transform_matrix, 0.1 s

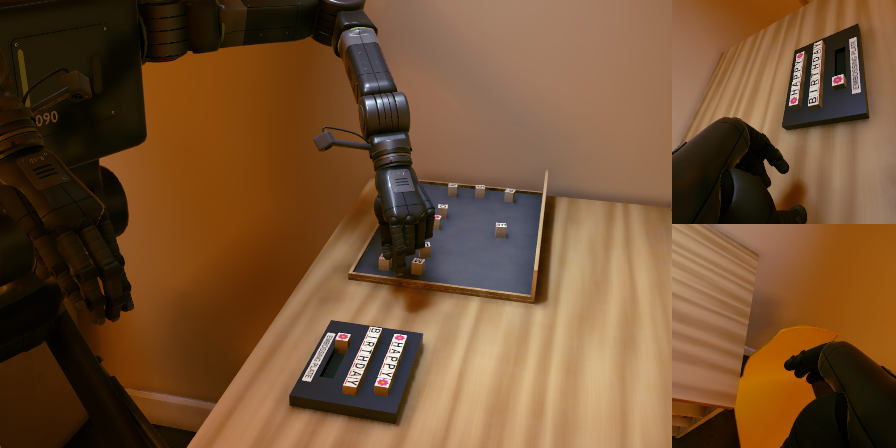R 413 -250 245, 0 0 -100, 100 0 0, 96, tips 15 -12 123, 21 106 124, 4 106 125, -13 107 122, -28 104 102. L 452 269 76, 0 0 -100, -78 62 0, 21, tips 15 -22 124, 15 -72 126, 6 -43 74, -10 -40 66, -22 -39 59. Base. Camera 1027 -663 619, -54 74 -41, 81 59 0
right matrix: 0.001 1.000 -0.003 0.413 1.000 -0.001 0.000 -0.250 0.000 -0.003 -1.000 0.245; gripper: 0.096; thumb: 0.015 -0.012 0.123; index: 0.021 0.106 0.124; middle: 0.004 0.106 0.125; ring: -0.013 0.107 0.122; little: -0.028 0.104 0.102
left matrix: -0.620 -0.785 0.000 0.452 -0.785 0.620 0.001 0.269 -0.001 0.001 -1.000 0.076; gripper: 0.021; thumb: 0.015 -0.022 0.124; index: 0.015 -0.072 0.126; middle: 0.006 -0.043 0.074; ring: -0.010 -0.040 0.066; little: -0.022 -0.039 0.059
base: 0.000 0.000 0.000

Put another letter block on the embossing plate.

right matrix: 0.001 1.000 -0.003 0.413 1.000 -0.001 -0.001 -0.250 -0.001 -0.003 -1.000 0.245
left matrix: -0.752 -0.659 0.000 0.449 -0.659 0.752 0.001 0.299 -0.001 0.001 -1.000 0.077; index: 0.015 -0.072 0.125; little: -0.021 -0.040 0.059
